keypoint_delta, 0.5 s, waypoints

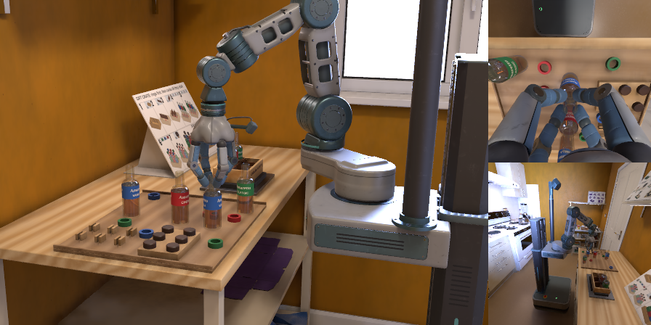R -71 397 1400, 0 100 0, -88 0 -48, 20, tips 0 -19 158, 20 0 158, 0 20 158, -19 0 158. Base. Camera 1331, 0 25 97, 100 -1 0

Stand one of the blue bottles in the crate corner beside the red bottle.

R499487503485499492517499509t500510495i486500493m500484493r513500493 B500500500
